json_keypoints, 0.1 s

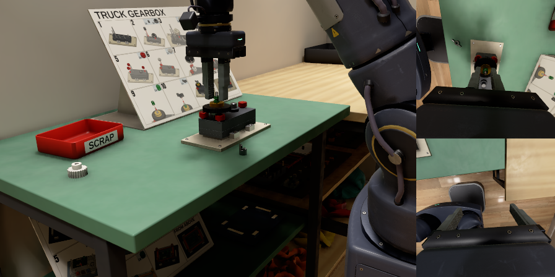R 266 -276 217, 0 0 -100, 0 -100 0, 110. L 469 66 97, 0 0 -100, 100 3 0, 23. Camera -21 703 263, 60 -74 -31, -78 -62 -3
{"right": {"points": [266.2, -276.2, 337.4, 266.0, -211.1, 217.4, 266.1, -341.1, 217.4]}, "left": {"points": [469.0, 65.9, 217.3, 490.1, 66.7, 97.2, 447.3, 65.5, 97.3]}}

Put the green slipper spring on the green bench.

{"right": {"points": [266.5, -276.2, 337.3, 266.4, -211.2, 217.3, 266.4, -341.2, 217.3]}, "left": {"points": [468.5, 65.4, 213.7, 489.8, 66.3, 93.7, 446.9, 65.0, 93.7]}}
